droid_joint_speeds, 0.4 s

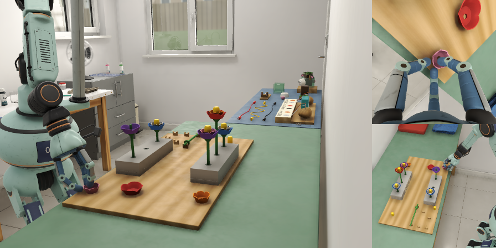R joints 22 35 108 73 19 -44, 521 -155 30, 43 11 -90, 65 -72 22, 17, tips 0 -16 146, 14 8 147, -14 8 147. Torso joints 255. Base. Camera 1316 -598 406, -67 70 -25, 73 68 -3

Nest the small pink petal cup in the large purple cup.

[0.00, 0.01, 0.00, 0.01, 0.00, -0.02, 0.95, 0.000, 0.012, -0.002, -0.010, -0.005, 0.000, 0.011, -0.007, -0.001, 0.000, 0.000, 0.000, 0.000]
